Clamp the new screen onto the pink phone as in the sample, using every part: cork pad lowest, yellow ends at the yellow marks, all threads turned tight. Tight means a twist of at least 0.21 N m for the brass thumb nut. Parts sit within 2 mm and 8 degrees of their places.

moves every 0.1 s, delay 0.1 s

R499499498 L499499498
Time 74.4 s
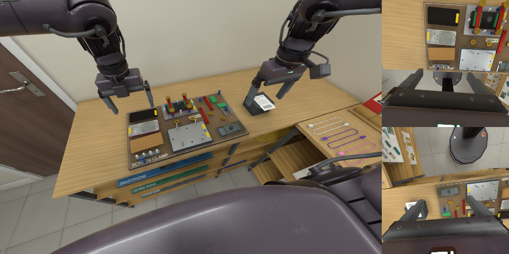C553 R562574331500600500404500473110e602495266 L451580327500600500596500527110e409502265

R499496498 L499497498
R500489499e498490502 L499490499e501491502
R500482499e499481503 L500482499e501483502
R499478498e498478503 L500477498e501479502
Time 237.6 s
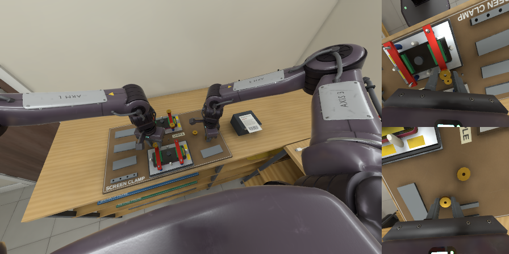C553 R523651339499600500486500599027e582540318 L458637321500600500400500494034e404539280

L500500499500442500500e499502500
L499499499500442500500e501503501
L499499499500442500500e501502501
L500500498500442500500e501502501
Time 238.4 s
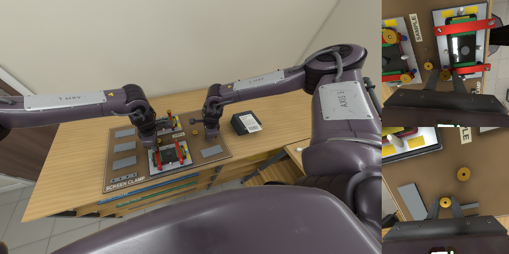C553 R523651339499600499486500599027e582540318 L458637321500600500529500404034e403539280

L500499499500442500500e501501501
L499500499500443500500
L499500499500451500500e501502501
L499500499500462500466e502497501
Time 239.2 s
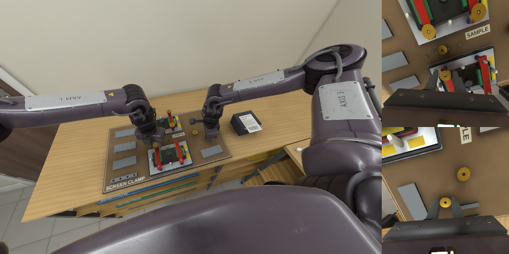C553 R523651339499600499486500599027e582540318 L458637321500600500599500486028e403540280

hold
hold
hold
L500499498500515500500
L500499498500532500500e504490501
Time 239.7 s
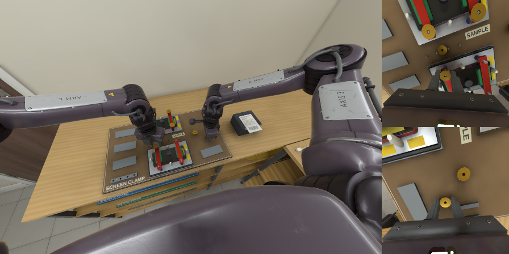C553 R523651339499600499486500599027e582540318 L458637321500600500597500477025e403539280

L500499498500545500500
L500499498500554500500
L499499499500558500500e508486502
L499499499500558500500
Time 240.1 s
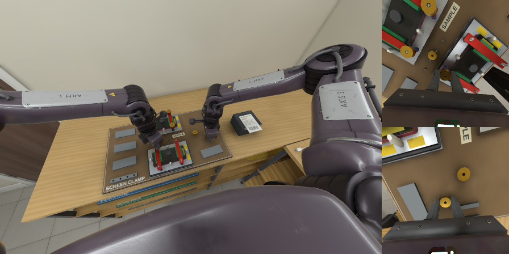C553 R523651339499600499486500599027e582540318 L458637321500600500553500415025e406533280

L499499499500558500500
L499499499500558500500e510485501
L499499499500559500500
L499499499500559500500e512484501
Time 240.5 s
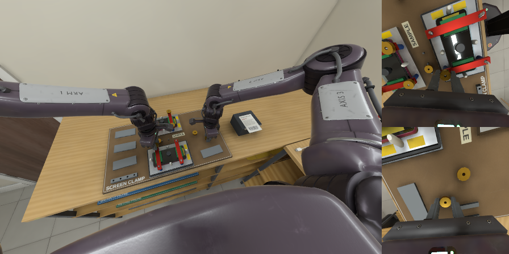C553 R523651339499600500486500599027e582540318 L458637321500600500466500406025e410527281

L499499499500558500500e508491501
L499499500500558500500
L499499500500558500500e503500501
L499499500500558500500e498505501
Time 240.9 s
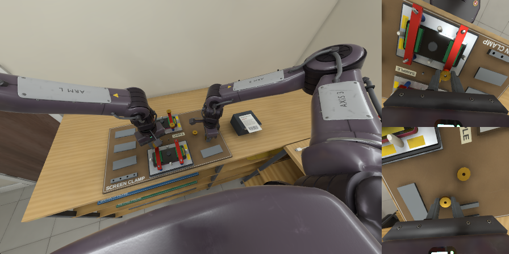C553 R523651339499600500486500599027e582540318 L458637321500600500405500468025e412523281

L499499500500559500500
L500499500500559500500e503500502
L500499500500558500500e499504501
L500499500500558500500e501502501
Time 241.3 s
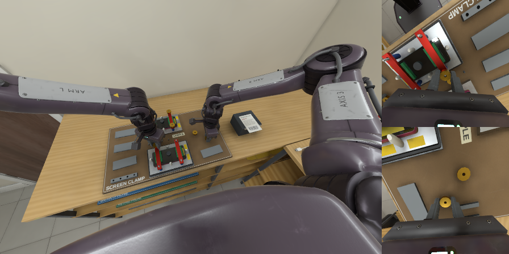C553 R523651339499600500486500599027e582540318 L458637321500600500416500554025e412524281

L500499500500559500500e501501501
L500499499500559500500e501501501
L500499499500558500500e501501501
L501499499500558499500e501501501
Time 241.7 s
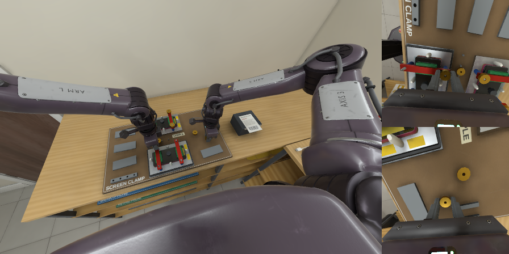C553 R523650339499600499486500599027e582540318 L458637321499600500490500599025e412524281

L501499499500559499500e503498501
L501499499500557500500
L501499499500548500500
L500499498500538500510
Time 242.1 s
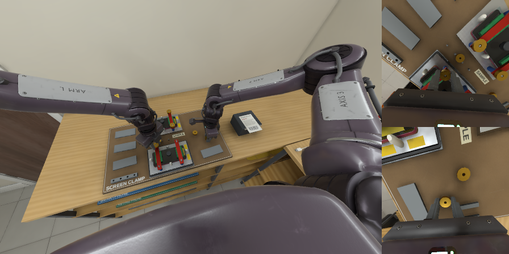C553 R523651339499600500486500599027e582540318 L458637321500600500567500575025e415521281

L500499498500521500509
L500499498500507500500
hold
hold
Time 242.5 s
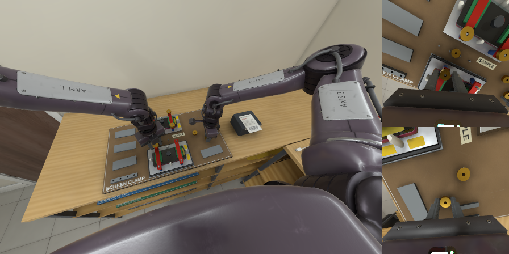C553 R523651339499600500486500599027e582540318 L458637321500600500580500560034e416519280

hold
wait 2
L500500499500481500500
L500500499500462500500
L499500499500451500500
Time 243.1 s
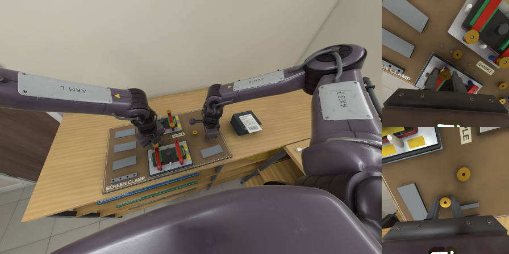C553 R523651339499600499486500599027e582540318 L458637321500600500559500581034e414522281

L499499499500445500500
L500499499500442500500
L500500498501442500500
L499500498501442500500
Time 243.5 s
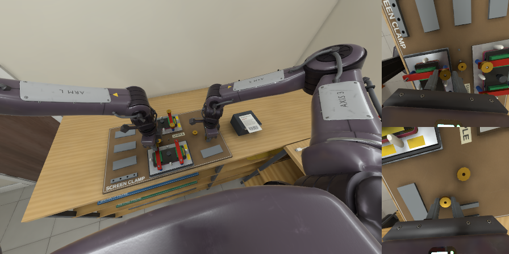C553 R523651339499600499486500599027e582540318 L458637321500600500477500597034e409529281

L500499499500441500500e492515500
L500499499500441500500
L500500499500442500500
L500500499500442500500e495513500
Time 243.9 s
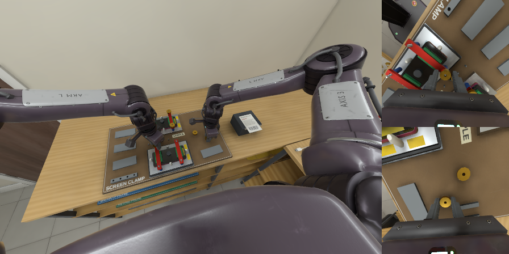C553 R523651339499600499486500599027e582540318 L458637321500600500409500542034e405536280

L500499499501442500500
L500499499501442500500
L499500498500442500500e501503501
L499500498500442500500
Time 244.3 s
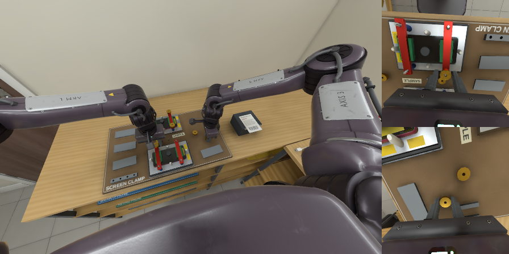C553 R523651339499600500486500599027e582540318 L458637321500600500416500446034e403540280

L500499499500442500500e502498501
L500500499500441500500
L500499499500442500500e501500501
L499500498500442500500e501500501
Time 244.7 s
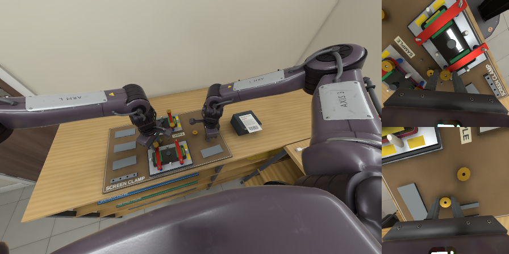C553 R523651339499600499486500599027e582540318 L458637321500600500479500402034e403540280

L500499499500443500500e501501501
L500500498500448500500e502500501
L500499499500456500466
L500499499500475500500
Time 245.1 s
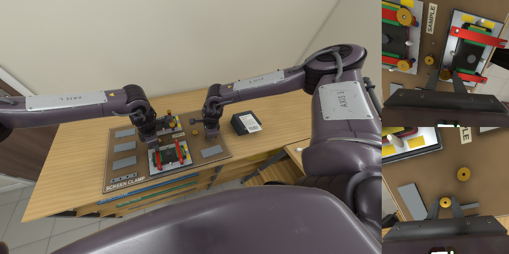C553 R523650339499600500486500599027e582540318 L458637321500600500555500416034e403540280

L499500499500492500500
hold
hold
hold
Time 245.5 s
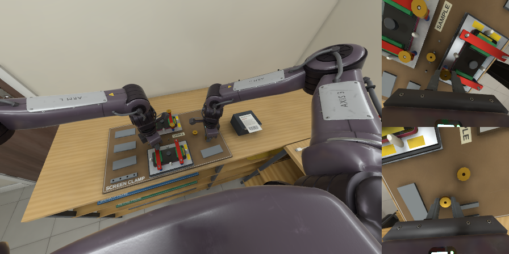C553 R523650339499600500486500599027e582540318 L458637321500600500561500420025e403541280

hold
hold
L500499499500518500500
L500499499500537500500e503490501
L500499499500548500500
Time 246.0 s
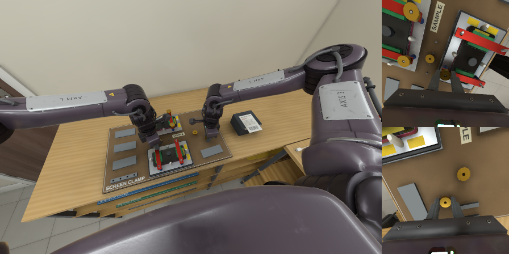C553 R523651339499600500486500599027e582540318 L458637321500600500536500407025e404539280

L500499499500555500500
L500499499500558500500e506486501
L500499499500558500500
L500499499500558500500e508485501
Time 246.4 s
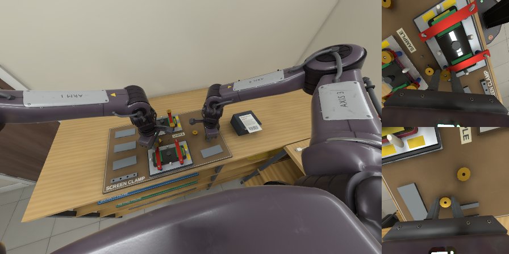C553 R523651339499600500486500599027e582540318 L458637321500600500453500412025e406533281

L500499499500558500500
L500499499500559500500e510485501
L500499499500559500500
L500499499500558500500
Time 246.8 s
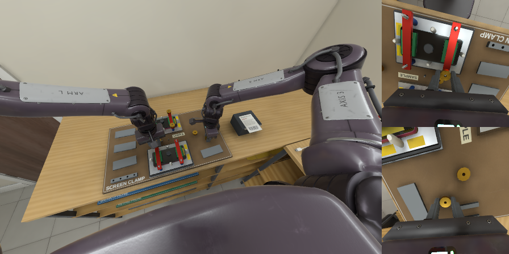C553 R523651339499600500486500599027e582540318 L458637321500600500402500483025e410526281

L500499499500558500500e508492501
L500499499500558500500e504498501
L500499499500559500500e504500502
L500499499500559500500e502501502
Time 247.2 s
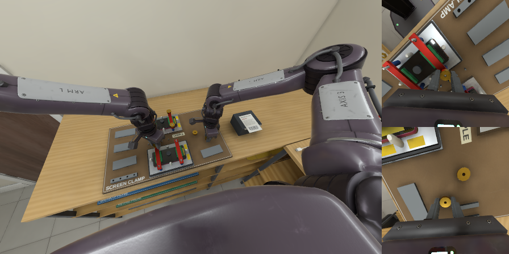C553 R523651339499600499486500599027e582540318 L458637321500600500425500566025e412524281

L500499499500558500500e502502502
L500499499500558500500e501502501
L500499499500558500500e501502501
L500499499500558500500e503499501
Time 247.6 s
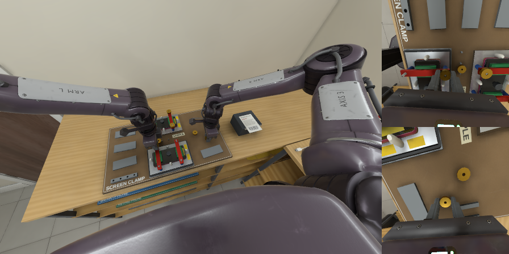C553 R523651339499600499486500599027e582540318 L458637321500600500505500600025e412524281

L500499499500558500500
L500499499500552500500
L500499499500542500510
L500499499500524500509
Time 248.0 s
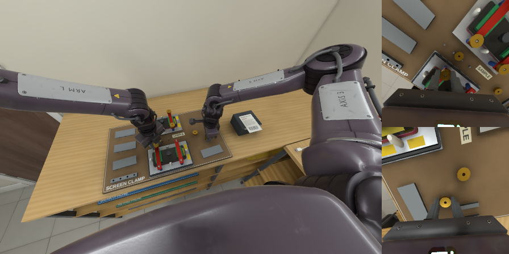C553 R523651339499600500486500599027e582540318 L458637321500600500574500568025e415520281

hold
L500499499500501500500
hold
hold
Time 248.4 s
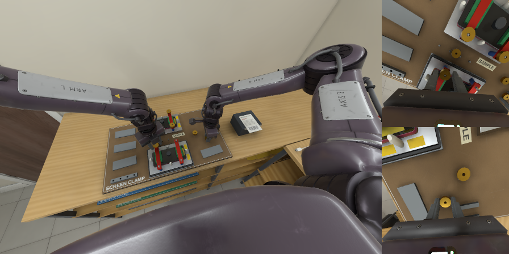C553 R523651339499600499486500599027e582540318 L458637321500600500578500562034e416519281

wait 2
L499500498500481500500
L499500498500462500500
L499500499500451500500
L500499499500445500500
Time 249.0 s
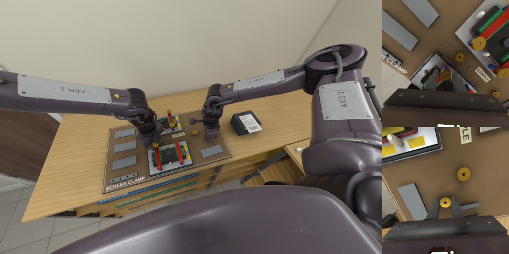C553 R523651339499600499486500599027e582540318 L458637321500600500529500596034e412523281

L500499499500442500500
L500500499500442500500
L499500499500442501500e493514501
L499499498500442501500
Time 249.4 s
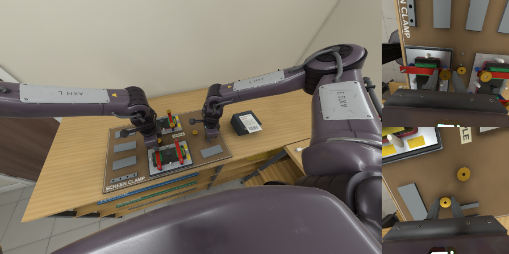C553 R523651339499600499486500599027e582540318 L458638321500600500453500588034e408530281

L500499499500442500500
L500500499500442500500
L499500499500441500500e495514500
L499499499500441500500
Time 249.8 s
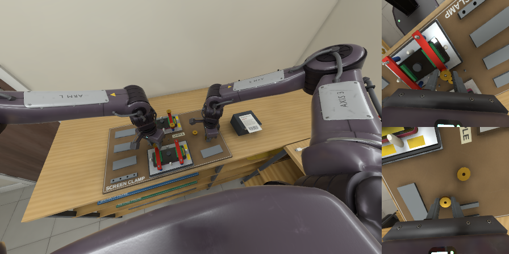C553 R523651339499600499486500599027e582540318 L458638321500600499402500518034e405537280

L500499499500442500500
L500500498500442500500e500508501
L500500498500442500500e502500501
L500499499500442500500e502498501
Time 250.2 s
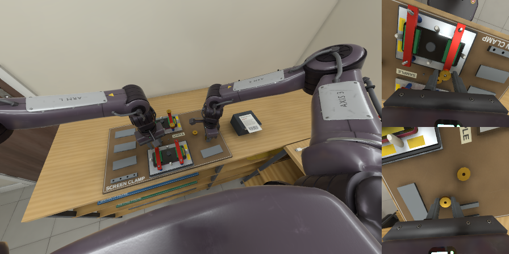C553 R523650339499600500486500599027e582540318 L458637321501600500432500427034e403540280

L500499499500442500500e501502501
L500499499500441501500e500504501
L500500498500441500500e501502501
L500500499500443500500e501501501
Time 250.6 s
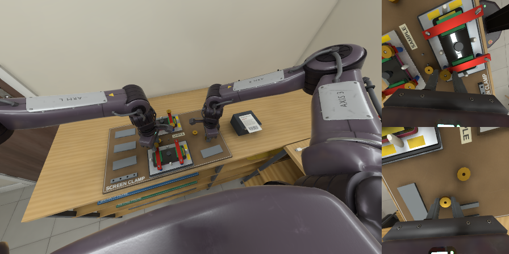C553 R523651339499600499486500599027e582540318 L458638321500600500505500400034e403541280

L499499499500449500500e502498501
L499499499500457500466
L500499499500475500500
L500500499500491500500
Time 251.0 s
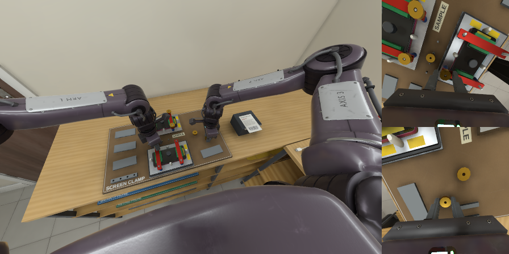C553 R523651339499600499486500599027e582540318 L458638321500600500561500421034e403541280

hold
hold
hold
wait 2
L499499499500517500500e503493501
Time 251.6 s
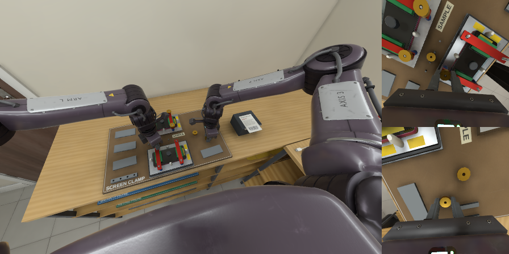C553 R523651339499600500486500599027e582540318 L458638321500600500563500422025e403541280

L499499499500535500500
L499499499500545500500
L499499499500551500500e507487502
L499500499500554500500
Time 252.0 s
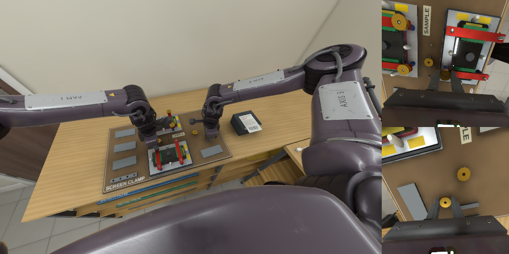C553 R523651339499600499486500599027e582540318 L458637321500600500513500401025e405536281

L499500499500555500500
L499500499500555500500
L499500499500555500500e509485501
L499500499500555500500
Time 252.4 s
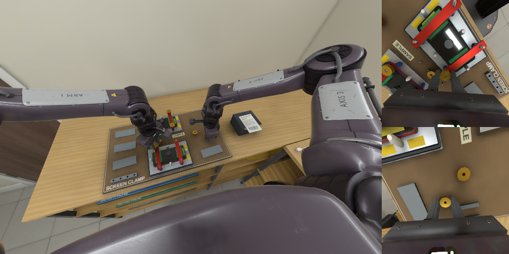C553 R523651339499600500486500599027e582540318 L458638321500600500434500425025e408530281

L499500499500554500500
L500500499500554500500e510486501
L500500499500555500500e508493502
L500500499500555500500
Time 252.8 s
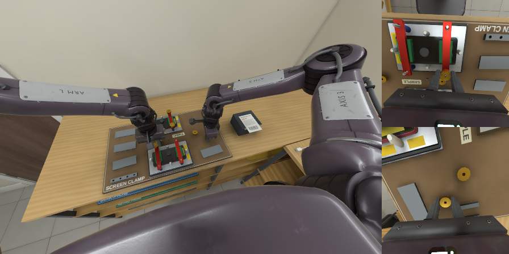C553 R523651339499600500486500599027e582540318 L458638321500600500400500499025e411525281

L500500499500555500500e501501501
L500500499500555500500e497506501
L500500499500554500500e500502501
L500500499500554500500e501502501
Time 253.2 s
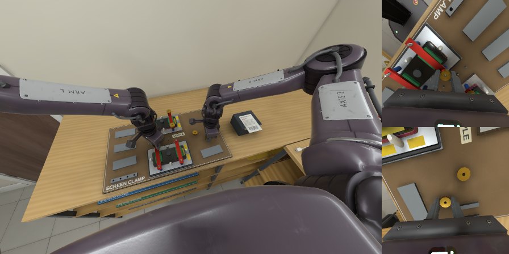C553 R523651339499600499486500599027e582540318 L458638321500600500433500574025e412525281

L500500499500555500500e501502501
L500500499500555500500e501501501
L500500499500554500500e501500501
L500500499500547500500e502502502
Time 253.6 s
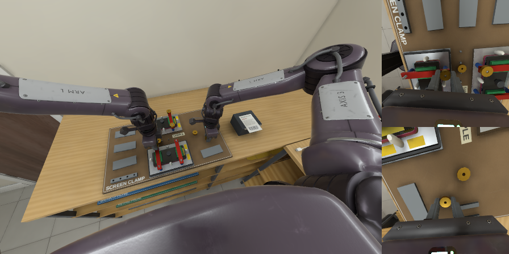C553 R523651339499600499486500599027e582540318 L458638321500600500519500598025e411525281

L500500499500539500500
L500500499500529500500
L500500499500520500500
L499499499500511500500
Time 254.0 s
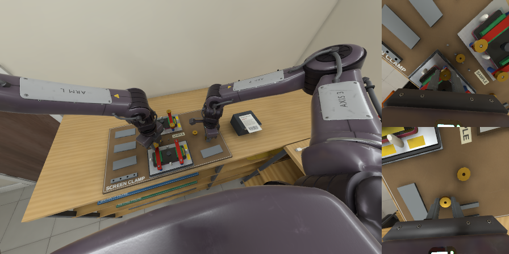C553 R523651339499600500486500599027e582540318 L458638321500600500558500582027e413523281

hold
hold
L500499499500501500510
L500499499500501500507
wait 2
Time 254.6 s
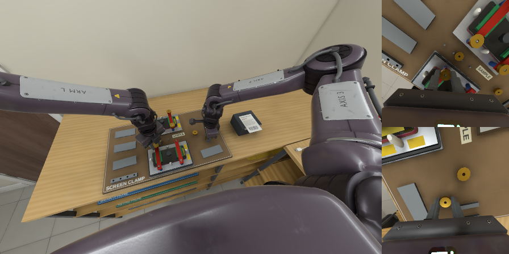C553 R523651339499600499486500599027e582540318 L458638321500600500563500578027e413523281

hold
hold
R500499499
R500498499 L499496499
R498495497501498500500 L497490498
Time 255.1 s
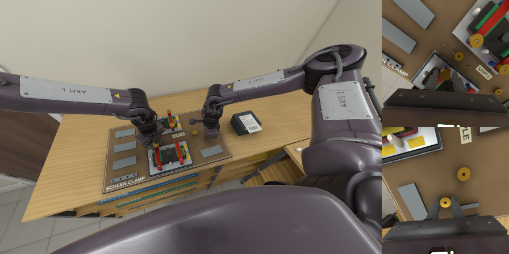C553 R523651339499600499486500599027e582540318 L458638321500600500563500578034e413522281

R492489491501491500500 L491480498500498500500
R485482483500482500500 L482474498500495500500
R474475471500470499500 L467480499500492500500
R465470461500459499500 L453489499500490500500
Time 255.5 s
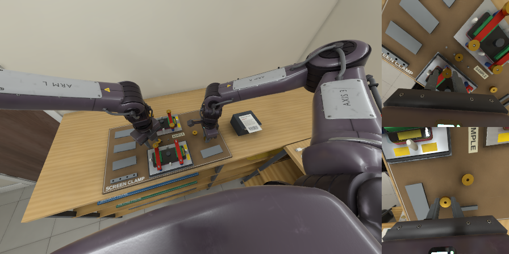C553 R518645334499600500466500594027e578535318 L452629321499600500559500581034e406517274

R459471456500451500500 L443495500500488500500e469504478
R457474453500448500500 L440499500500486500500e467513478
R459482454500450500500 L449501500500488500500e473515482
R464490458499455500500 L461502499500491500500e480514487
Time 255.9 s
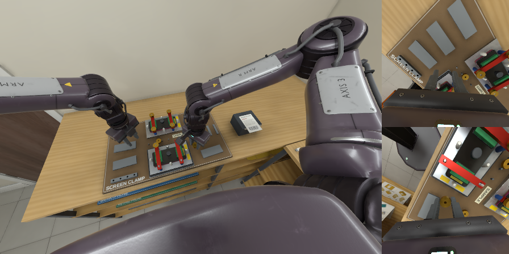C553 R501633315500600500411500545027e563526320 L428627322500600500542500591034e393521265

R474498469499466500500 L477502499500495500500e488511493
R484503480500478500500 L490501500500497501500e496506499
R493504490500489501500
R499502496500496501500 L502499500
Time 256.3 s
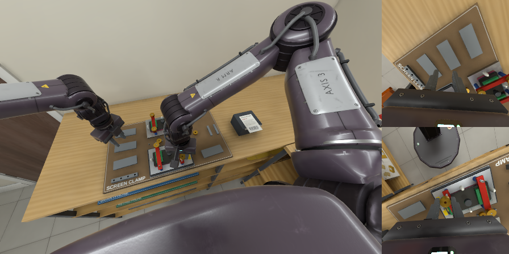C553 R490633303500600500400500500027e552525320 L419628322500600500536500593034e390524262

R501501499
hold
hold
hold
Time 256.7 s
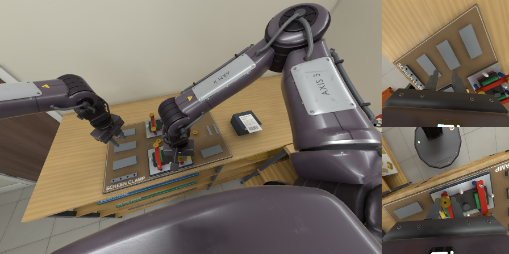C553 R490633303500600500400500498027e551525320 L419628322500600500536500593034e390524262

hold
hold
L502499499
R502499500 L502499499
L502499499
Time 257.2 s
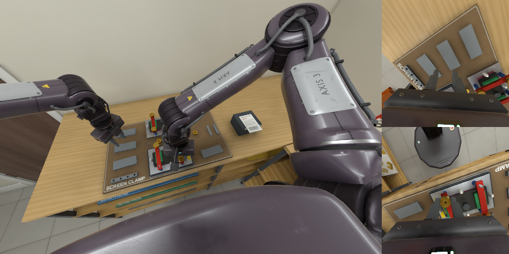C553 R490633303500600500400500498027e551525320 L419628322500600500536500593034e390524262

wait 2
R501500499
hold
R501501498
R501502498
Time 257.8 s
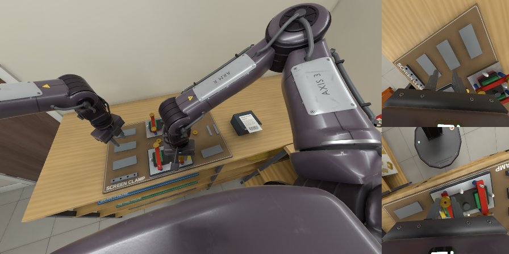C553 R490634303500600500400500498027e551525320 L419628322500600500536500593034e390524262

R502503499
R501503500
R501504499
R501504499
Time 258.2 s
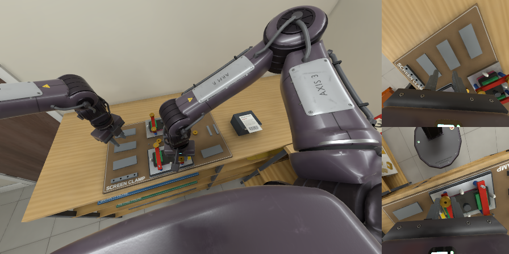C553 R490635303500600500400500498027e550526320 L419628322500600500536500593034e390524262

R501504499
R501503499
hold
hold
R501501499500518500500
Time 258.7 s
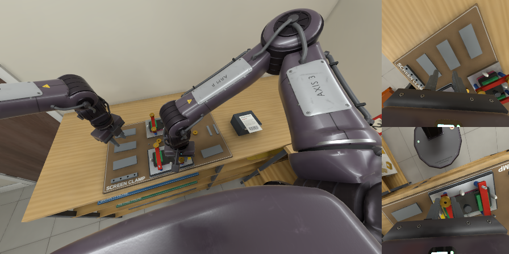C553 R490636303500600500400500498027e550527321 L419628322500600500536500593034e390524262

R501501499500538500500
R501501499500550500500e503510503
R501501499500556500500
R501501499500558500500
